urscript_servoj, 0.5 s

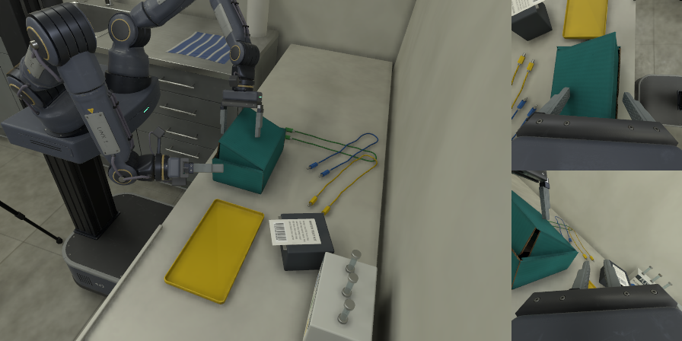R joints 10 48 -17 116 -50 -75 143, 566 -210 145, 89 45 -9, 40 -65 65, 25. L joints 5 51 27 89 -24 36 115, 548 1 119, 15 -47 -87, -98 1 -17, 101. Torso joints 586. Base. Camera 838 -819 720, -21 73 -66, 95 32 6
servoj([0.1802, 0.8443, -0.3045, 2.0294, -0.8691, -1.3049, 2.4938]) # right
rq_move(196) # right
servoj([0.0855, 0.8859, 0.4653, 1.5504, -0.4197, 0.6202, 2.0033]) # left
rq_move(22) # left
set_torso([0.586])
set_base([0.000, 0.000, 0.0000])

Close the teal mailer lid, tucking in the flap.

servoj([0.1705, 0.8870, -0.4196, 1.6582, -1.1862, -1.1654, 2.6092]) # right
servoj([0.0938, 0.9187, 0.4683, 1.5321, -0.3807, 0.6974, 2.0057]) # left
rq_move(3) # left
